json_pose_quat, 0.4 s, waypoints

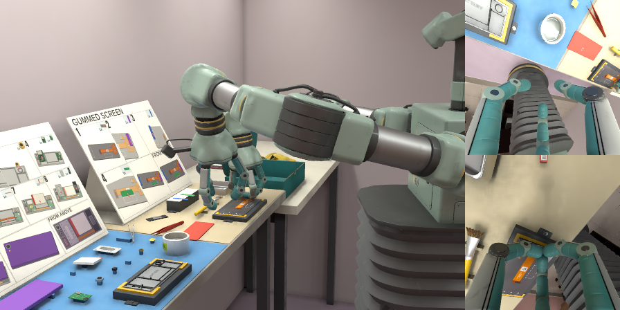R 488 -318 16, -16 5 -99, -95 26 17, 3, tips 0 -9 131, 9 5 132, -9 5 132. L 536 86 138, -7 -25 -97, 64 -76 15, 46, tips 0 31 147, 27 -15 147, -27 -15 146. Camera 416 1206 458, 8 -98 -20, -100 -8 -1
{"right": {"position": [0.488, -0.318, 0.016], "rotation": [0.050, 0.604, -0.792, -0.071], "gripper": 0.003, "thumb": [0.000, -0.009, 0.131], "index": [0.009, 0.005, 0.132], "middle": [-0.009, 0.005, 0.132]}, "left": {"position": [0.536, 0.086, 0.138], "rotation": [0.105, 0.934, 0.334, -0.076], "gripper": 0.046, "thumb": [0.000, 0.031, 0.147], "index": [0.027, -0.015, 0.147], "middle": [-0.027, -0.015, 0.146]}}

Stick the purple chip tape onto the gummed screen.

{"right": {"position": [0.488, -0.317, 0.010], "gripper": 0.000, "index": [0.007, 0.004, 0.131], "middle": [-0.007, 0.004, 0.131]}, "left": {"thumb": [0.000, 0.030, 0.146], "index": [0.027, -0.015, 0.146]}}
